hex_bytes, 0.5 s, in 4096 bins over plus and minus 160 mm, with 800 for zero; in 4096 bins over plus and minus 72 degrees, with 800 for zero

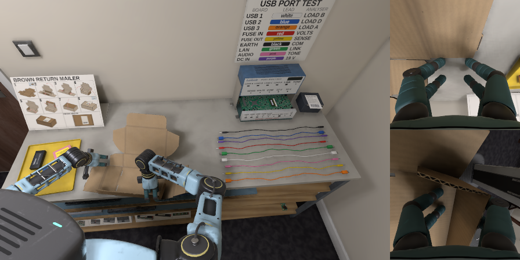R -170 972 342, 4 94 -33, 10 -33 -94, 38, tips 19 -28 131, 19 27 131, -19 27 131, -19 -27 131. L -466 975 518, 3 91 42, -100 0 7, 33, tips 18 25 131, 19 -24 131, -19 -25 131, -19 26 131. Base. Camera 1849, 2 80 60, 100 -3 0

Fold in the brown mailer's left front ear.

7FD87B833800800800A6C800800800800800800800800800800800800A2A8A16FC7A480374CB2C8008008008007F4802800800800800800800800800800
